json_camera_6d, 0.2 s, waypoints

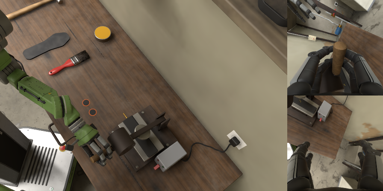R -16 399 861, 42 13 90, 84 31 -44, 126, tips 18 -74 147, 18 74 147, -18 74 147, -18 -74 147. L -140 236 1021, 62 78 11, -54 32 78, 0, tips 19 8 148, 18 -4 145, -18 -2 146, -18 9 147. Camera 1248, 10 -42 -90
{"right": {"position": [-0.016, 0.399, 0.861], "rotation": [0.339, -0.941, -0.021, 0.843, 0.313, -0.438], "gripper": 0.126, "thumb": [0.018, -0.074, 0.147], "index": [0.018, 0.074, 0.147], "middle": [-0.018, 0.074, 0.147], "ring": [-0.018, -0.074, 0.147]}, "left": {"position": [-0.140, 0.236, 1.021], "rotation": [-0.566, 0.542, -0.621, -0.541, 0.324, 0.776], "gripper": 0.000, "thumb": [0.019, 0.008, 0.148], "index": [0.018, -0.004, 0.145], "middle": [-0.018, -0.002, 0.146], "ring": [-0.018, 0.009, 0.147]}}

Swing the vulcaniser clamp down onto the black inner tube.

{"right": {"position": [-0.017, 0.397, 0.860], "rotation": [0.338, -0.941, -0.019, 0.842, 0.311, -0.440], "gripper": 0.126, "thumb": [0.018, -0.074, 0.147], "index": [0.018, 0.074, 0.147], "middle": [-0.018, 0.074, 0.147], "ring": [-0.018, -0.074, 0.147]}, "left": {"position": [-0.157, 0.252, 1.050], "rotation": [-0.660, 0.550, -0.512, -0.503, 0.184, 0.845], "gripper": 0.000, "thumb": [0.019, -0.007, 0.140], "index": [0.018, 0.009, 0.138], "middle": [-0.018, 0.012, 0.138], "ring": [-0.018, -0.008, 0.139]}}
